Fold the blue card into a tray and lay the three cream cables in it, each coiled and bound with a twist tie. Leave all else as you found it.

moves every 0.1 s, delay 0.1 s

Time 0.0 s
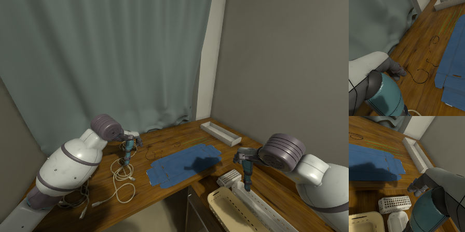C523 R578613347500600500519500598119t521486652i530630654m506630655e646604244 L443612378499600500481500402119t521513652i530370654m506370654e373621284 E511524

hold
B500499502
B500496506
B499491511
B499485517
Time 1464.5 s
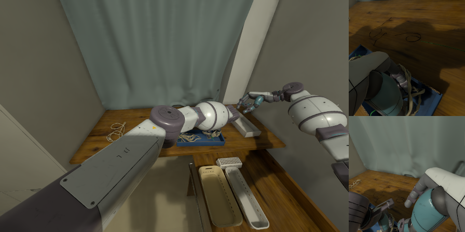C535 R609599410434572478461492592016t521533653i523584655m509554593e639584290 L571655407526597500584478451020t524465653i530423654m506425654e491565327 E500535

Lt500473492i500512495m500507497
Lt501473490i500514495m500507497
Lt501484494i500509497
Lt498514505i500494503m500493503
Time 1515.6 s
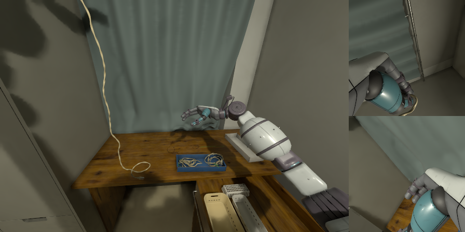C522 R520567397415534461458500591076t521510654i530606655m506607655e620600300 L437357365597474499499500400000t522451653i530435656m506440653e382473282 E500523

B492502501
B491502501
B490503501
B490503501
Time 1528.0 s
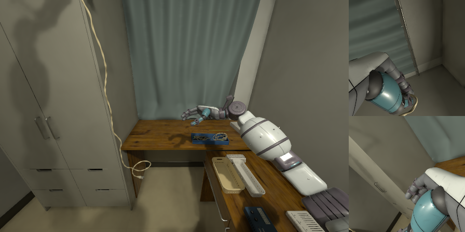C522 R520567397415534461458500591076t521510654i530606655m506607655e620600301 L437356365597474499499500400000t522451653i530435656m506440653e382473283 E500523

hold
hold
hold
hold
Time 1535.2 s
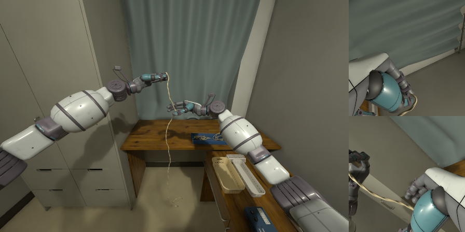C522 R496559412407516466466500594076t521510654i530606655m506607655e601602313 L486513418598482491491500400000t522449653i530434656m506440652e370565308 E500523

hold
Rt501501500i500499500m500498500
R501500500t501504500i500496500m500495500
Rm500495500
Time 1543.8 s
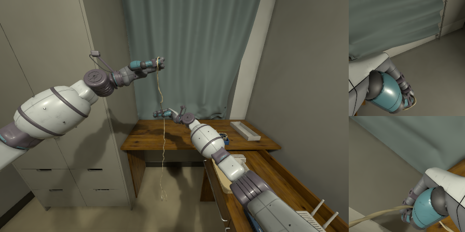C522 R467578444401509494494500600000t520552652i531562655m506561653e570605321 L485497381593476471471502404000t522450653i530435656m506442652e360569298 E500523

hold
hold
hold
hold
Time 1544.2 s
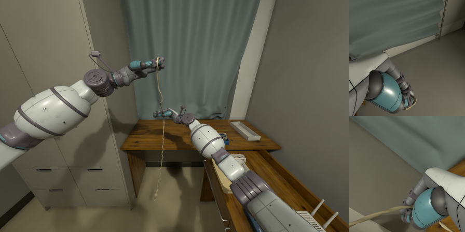C522 R467579444401509494494500600000t520552652i531562655m506561653e570605321 L485497381593476471471502404000t522450653i530435656m506442652e360569298 E500523

hold
hold
hold
hold
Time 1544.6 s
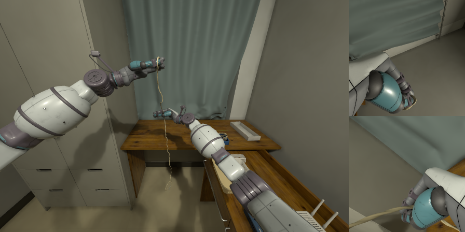C522 R467579444401509494494500600000t520552652i531562655m506561653e570605321 L485497381593476471471502404000t522450653i530435656m506442652e360569298 E500523

hold
hold
hold
hold
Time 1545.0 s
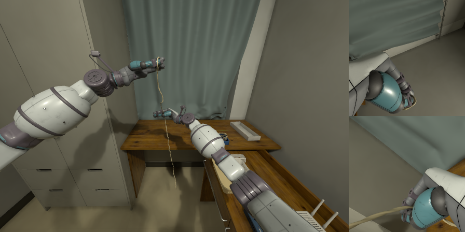C522 R467579444401509494494500600000t520552652i531562655m506561653e570605321 L485497381593476471471502404000t522450653i530435656m506442652e360569298 E500523

hold
hold
R502478515500502495500 L498520486501502506500
R503455530501504490500e499446525 L497540473502504512500
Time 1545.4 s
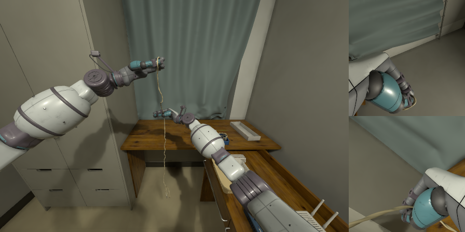C522 R467579444401509494494501600000t520552652i531562655m506561653e570605321 L485497380593476471470502404000t522450653i530435656m506442652e360569298 E500523

R503439533502505485500 L494549469503504515500
R503445526500504481500 L494551474503504516500
R504445520500503476500 L495552481503503517500e484496480
R505443515500501472500 L496550489503502518500e486490483
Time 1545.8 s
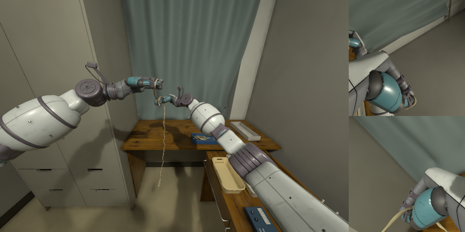C522 R469556457405531499499500600000t520552652i531562655m506561653e569580331 L483519369594497465465499406000t522450653i530435656m506442652e353571289 E500523

R507444508500501470500 L494550496503500519500
R509445500501501469500 L492551501504499519500
R510446491501501469500 L489549507504497518500
R513446483500500469500 L487546514504494517500
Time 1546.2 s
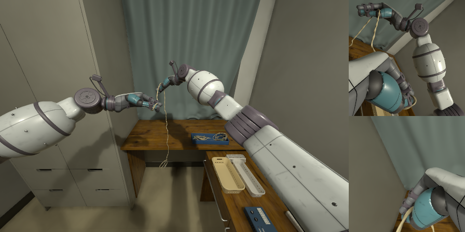C522 R473535459425567500500500600000t520552652i531562655m506561653e561546336 L480542367591523466466494406000t522450653i530435656m506443652e348568283 E500523

R515448473500500470500e487434490 L486544524504492515500e496491496
R517451464500500472500 L486543533505490512500e499494500
R516458456500500476500 L487538541505489508500e503501505
R514466449499500480500 L490532547505490504500e507507510
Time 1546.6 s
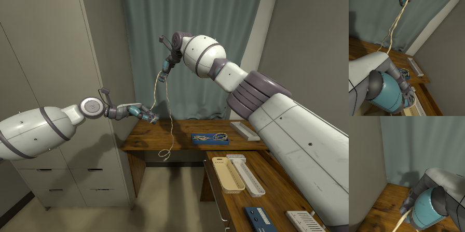C522 R481515447457590501501499600000t520552652i531562655m506561653e557520333 L474561379588542479479495402000t522450653i530435656m506443652e347565281 E500523

R510475443499499486500 L492522553504491500500e514510518
R506483439499499492500 L495513556503493497500e519511523
R501497437 L500504557501495497500
R496506437498498500500 L506495557500497497500
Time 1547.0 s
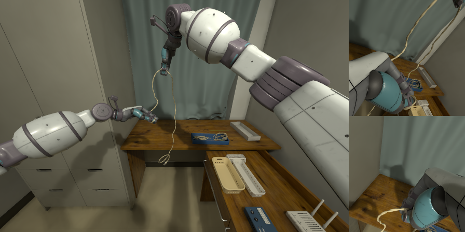C522 R485506426473596502501499600000t520552652i531562655m506561653e571512328 L471569398590543489488499401000t522450653i530435656m506443652e352569288 E500523

R488517440498496505500e537520497 L513484555500498497500
R482525445498493511500e536531499 L517478550500499496500
R478535453496489518500e535548501 L520470542500499494500
R478540462495486523500 L522464533500499493500
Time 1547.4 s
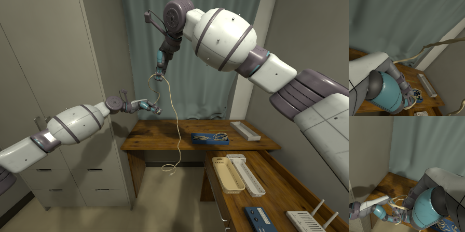C522 R479512399465594500496498600000t520552652i531562655m506561653e587519327 L476563422592538490490499401000t522450653i530435656m506443652e366571303 E500523

R479544472494484525500 L521460524500499492500
R481546481493484526500 L519459516500499491500e520488517
R483548491492486528500 L515457508499499491500t503474489i499522491e512487511
R485550498492489529500 L511454500499499491500t502480493i499518493m500501500e506487507
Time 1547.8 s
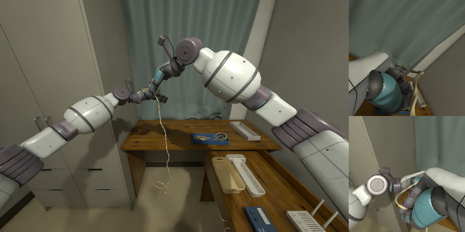C522 R469529389437576484476500597000t520552652i531562655m506561653e597546327 L484546432596527491490500400000t522450653i530435656m506443652e377568313 E500523

R491554508490493529500 L507455491499499491500t501486496i500513495m500499501e500490502
R495554516490496530500 L505451484500500491500e494489497
R499555524490498530500 L501450477500500491500e489488493
R502558530490500528500 L497453472499500491500i499513495e484489490
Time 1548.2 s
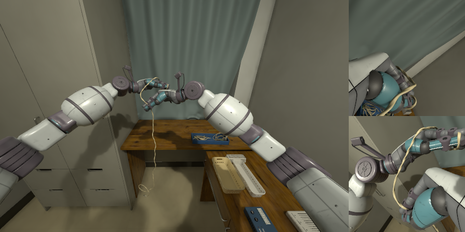C522 R465546391418549471467500594000t520552652i531562655m506561653e599579322 L487528428598517491491500400000t522451654i530436655m506442652e378563314 E500523

R505553537492502523500 L494454467499500492500e480486486
R506550542494504517500 L494458462499500495500
R507546547496505513500 L493460457500501496500t502483494i499514495m500501499
R506542546497505509500 L494465458t502480493i499516494m500502499
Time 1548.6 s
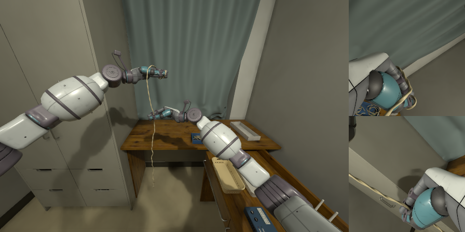C522 R467567406407518469468500595000t520552652i531562655m506561653e591605315 L486509415599506492492500400000t521451654i530436655m506442653e370557309 E500523

R504529530498504505500 L496480473t502477491i499518493
R502511512 L499491490500500500500t503475490i499520492m500503498
L501501500t503472489i499522491m500504498
R502501501 Lt504470487i499523490m500505497
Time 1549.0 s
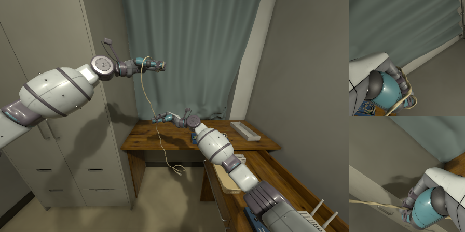C522 R468578419404509472472500596000t520552652i531562655m506561653e582612315 L484500404600504492492500400000t522450653i530436655m506442652e364552304 E500523

hold
Lt503470487
hold
L499500500
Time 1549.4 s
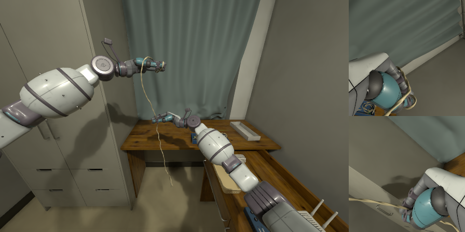C522 R468578419404509473473500596000t520552652i531562655m506561653e582612314 L484500404600504491491500400000t521449653i529435655m506444651e364553304 E500523

hold
hold
hold
hold
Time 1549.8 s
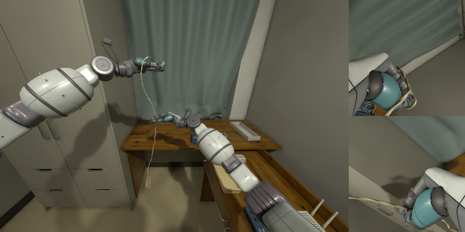C522 R468578419404509473473500596000t520552652i531562655m506561653e582612314 L484500404600504491491500400000t521449653i529435655m506444651e364553304 E500523

hold
hold
hold
hold
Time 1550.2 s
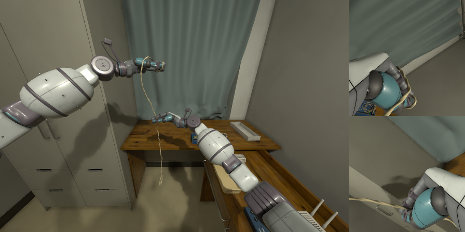C522 R468578419404509473473500596000t520552652i531562655m506561653e582612314 L484500404600504491491500400000t521449653i529435655m506444651e364553304 E500523

hold
hold
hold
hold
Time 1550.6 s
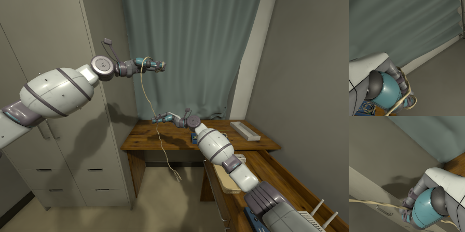C522 R468578419404509473473500596000t520552652i531562655m506561653e582612314 L484500404600504491491500400000t521449653i529435655m506444651e364553304 E500523

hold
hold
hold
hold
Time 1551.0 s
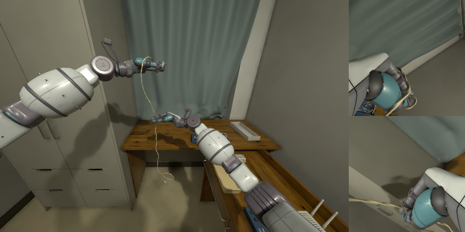C522 R468578419404509473473500596000t520552652i531562655m506561653e582612314 L484500404600504491491500400000t521449653i529435655m506444651e364553304 E500523

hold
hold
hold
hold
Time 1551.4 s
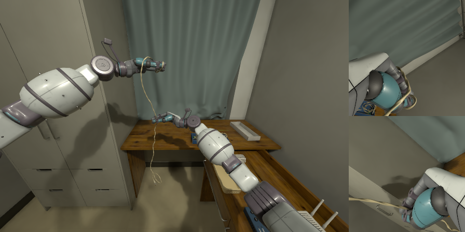C522 R468578419404509473473500596000t520552652i531562655m506561653e582612314 L484500404600504491491500400000t521449653i529435655m506444651e364553304 E500523

R498484480501498498500e517493500 L501514517500500501500e508506508
R497467461502496495500 L503528535500500502500e518514516
R497457453503496491500 L505538543500500503500e524519520
R497457456504496488500 L505538541500500503500e524517518
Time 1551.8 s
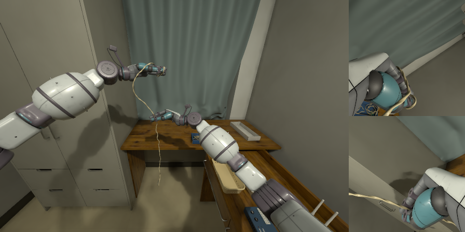C522 R467570409406514470470500595000t520552652i531562655m506561653e588609314 L485507413599506491491500400000t521449653i529435655m506444651e368555307 E500523

R496453460506496484500 L504542535500500505500t504473489i500522491m501502499e521515514
R495450465507498479500 L502545530500499507500t504472488i500523490e517513511
R497447470509499475500 L500546524501499508500t504471487i500524489m501503498e512511508
R501447476509501473500 L498546520501499509500e509510505
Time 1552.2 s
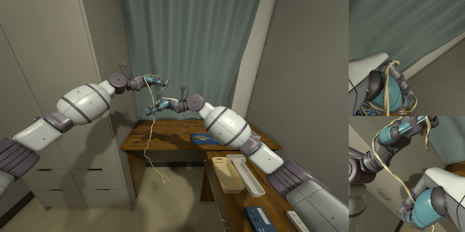C522 R466551393413539470467500594000t520552652i531562655m506561653e599590319 L486525427599514491491500400000t521450653i529436655m506443651e376562313 E500523

R505448484509503473500 L495545514501499509500e503509501
R509450491508506473500 L491542508501500508500e498509497
R513455500507509474500 L487542499501500508500i500524490
R516456506506512475500 L483537494501500508500t503477491i500520492m500502499
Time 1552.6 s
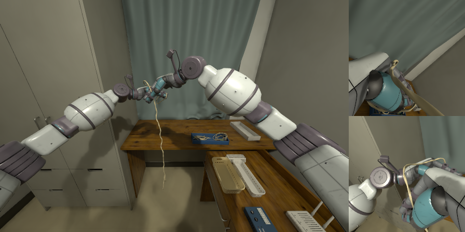C522 R470532388433572481473501596000t520552652i531562655m506561653e601557325 L483544432596526491491500400000t521449653i529435655m506443651e378566314 E500523

R519463511505512478500 L480531489500499508500t502484494i500515494m500500501
R519473511503509482500 L482523489500500506500t502486495i500513495m500499501
R509496503501502495500 L492503498500500501500t501484495i499514495
R496518492499494509500 L506484508500500497500t502486495i500513495
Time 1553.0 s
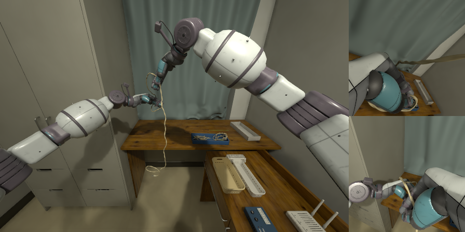C522 R478519392454588494488501599000t520552652i531562655m506561653e597533327 L476556428594534492491500400000t521449653i529435655m506442652e373570309 E500523

R490538490496489519500 L515471513499500495500t502485495i500514495e514491513
R489542492495487524500 L518465512499501493500t501486495e515488513
R488545497493489526500 L514459505499500492500
R488547503492491527500 L509457496499500491500i498513495
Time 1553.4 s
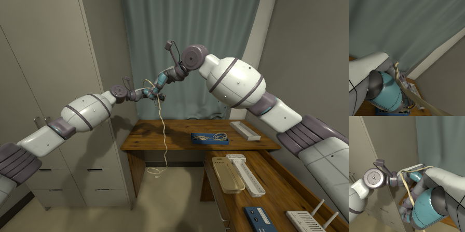C522 R472533387434573482473500596000t520552652i531562655m506561653e601550325 L481543432596526491491500400000t522450653i531436655m506442652e376567312 E500523

R491550511491494528500e504579485 L503455487500500491500
R495552518491497529500 L501455482500500491500t501485495
R501553526491500528500 L499454477499500492500
R504552531491501526500 L498455473499500492500e483486489
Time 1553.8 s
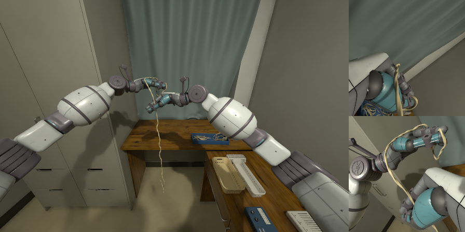C522 R469551392414541469466500594000t520552652i531562655m506561653e603581320 L483524427599514491491500400000t521451653i530436655m506442652e377563314 E500523

R506549538493502521500 L496457467500500493500
R505546542495504515500 L494461462500500495500
R505544546496505511500 L492463459499500497500t502481494i499515495m500501500
R506540545497505509500 L493467460499501498500t502479492i499517493m500502499
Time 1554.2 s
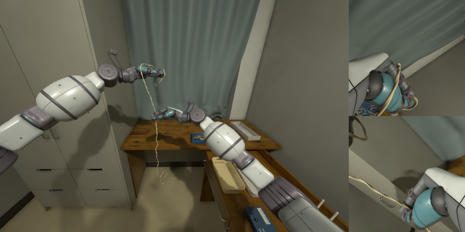C522 R471567406407517469468500595000t520552652i531562655m506561653e593605314 L482508415599506492492500400000t521451654i530436655m506442652e368557307 E500523

R504527530498504505500 L496480474500501499500t503476491i499519493e486489487
R502514512 Lt503475490i499521491m500504498
R502504503 Lt503472488i498523490m500504497
Lt503470487i498524490m501504498
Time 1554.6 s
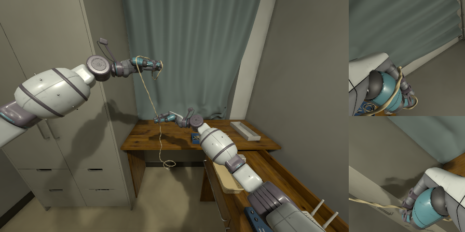C522 R472578418404509472472500596000t520552652i531562655m506561653e585611314 L480499404600503491491501400000t521450653i529435655m506443652e362553302 E500523

Lm501504498
hold
Lt504470487
hold
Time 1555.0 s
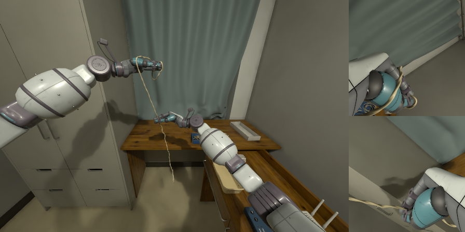C522 R472578419404509473472500596000t520552652i531562655m506561653e585611314 L480499404600503491491501400000t521450653i528435655m507443652e363553302 E500523

hold
hold
hold
hold
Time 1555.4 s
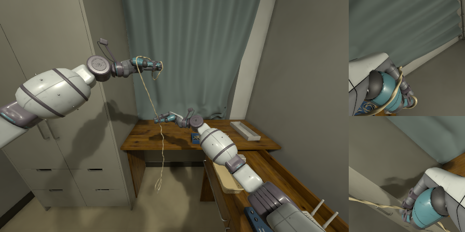C522 R472578419404509473473500596000t520552652i531562655m506561653e585611314 L480499404600503491491500400000t521450653i528435655m507443652e362553302 E500523

hold
hold
hold
hold
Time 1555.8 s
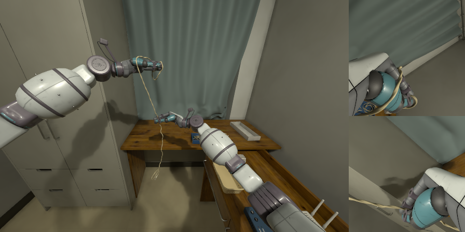C522 R472578419404509473473500596000t520552652i531562655m506561653e585611314 L480499404600503491491500400000t521450653i528435655m507443652e363553302 E500523

hold
hold
hold
R500501499 L498500501
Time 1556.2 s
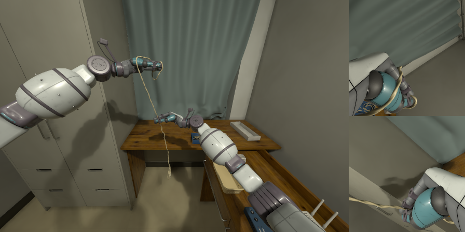C522 R472578419404509473473500596000t520552652i531562655m506561653e585611314 L480499404600503491491500400000t521450653i528435655m507443652e363553302 E500523

R494499492500499501500 L485501507
R488497485500498501500e503501498 L471503513
R484496482500497500500e503500499 L462505517
R484494481500497500500 L462505517
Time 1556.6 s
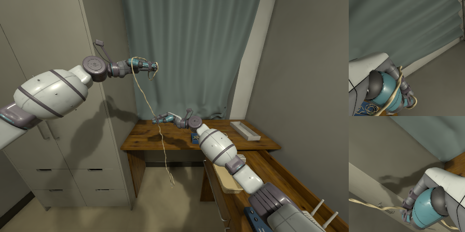C522 R469577414405509471471500596000t520552652i531562655m506561653e585612313 L473500408600503491491500400000t521450653i528435655m507443652e362555302 E500523

R487494480500497500500 L464506518
R492493479500497500500 L467507519
R501490477 L471507521e504504503
R509490474 L475510523e507503506
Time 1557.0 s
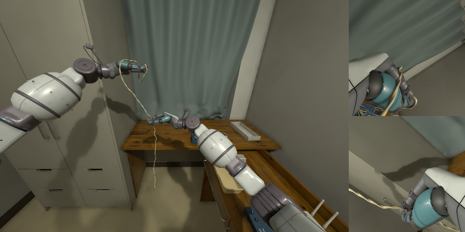C522 R464574406406509467467500594000t520552652i531562655m506561653e587612312 L458503415600504491491500400000t521450653i528435655m507443652e363559302 E500523

R518488471500499500500 L478510525e510502509
R523488470 L479510526
R528489472501499499500 L477510525
R528490476501499498500 L477508522500500501500
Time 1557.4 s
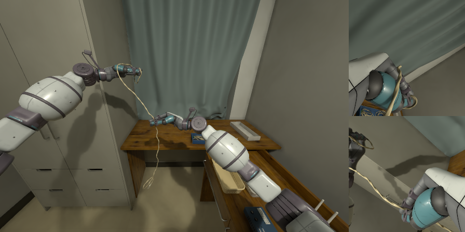C522 R472570394406509467467500594000t520552652i531562655m506561653e598613308 L448507426599504491491500400000t521450653i528435655m507443652e367560306 E500523

R518494485 L484505514
R506498494
hold
hold
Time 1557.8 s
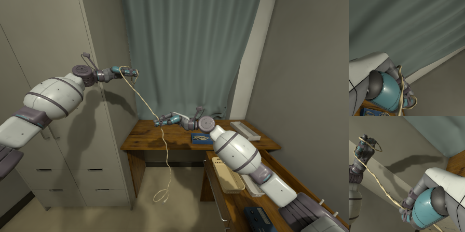C522 R478567388406511467466500594000t520552652i531562655m506561653e606612303 L443509431599505491491500400000t521450653i528435655m507443652e370560309 E500523

hold
hold
hold
hold
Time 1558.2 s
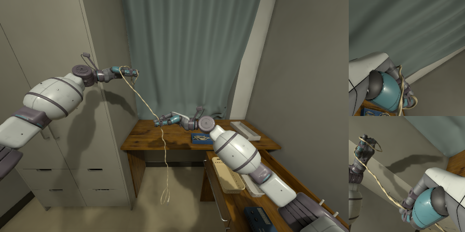C522 R478568388407511466466500594000t520552652i531562655m506561653e606612303 L443509431599505491491500400000t521450653i528435655m507443652e370560309 E500523

hold
R500500500
hold
hold
